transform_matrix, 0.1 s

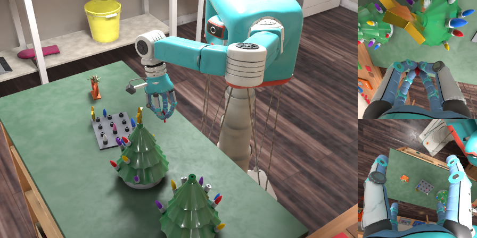R 340 -120 489, 0 0 -100, 1 100 0, 126, tips 0 -73 123, 72 0 123, 0 72 123, -72 0 123. L 386 393 208, -11 29 -95, 90 -38 -22, 7, tips 0 10 122, 10 0 123, 0 -10 122, -10 0 123. Base. Camera 534 1375 970, -15 -77 -62, -98 19 1
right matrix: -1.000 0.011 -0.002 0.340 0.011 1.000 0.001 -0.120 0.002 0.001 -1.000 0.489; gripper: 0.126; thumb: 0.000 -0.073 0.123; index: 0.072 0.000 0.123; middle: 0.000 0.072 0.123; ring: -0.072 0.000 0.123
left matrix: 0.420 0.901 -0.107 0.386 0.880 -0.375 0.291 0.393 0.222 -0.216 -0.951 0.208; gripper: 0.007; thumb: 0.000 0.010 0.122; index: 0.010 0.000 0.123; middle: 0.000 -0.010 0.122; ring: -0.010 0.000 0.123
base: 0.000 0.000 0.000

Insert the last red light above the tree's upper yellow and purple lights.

right matrix: -1.000 0.011 -0.003 0.340 0.011 1.000 0.001 -0.120 0.003 0.001 -1.000 0.489
left matrix: 0.497 0.859 -0.121 0.375 0.829 -0.430 0.358 0.445 0.255 -0.278 -0.926 0.220; gripper: 0.000; thumb: 0.000 0.000 0.116; index: -0.006 0.000 0.114; middle: 0.000 0.004 0.114; ring: 0.006 0.000 0.113
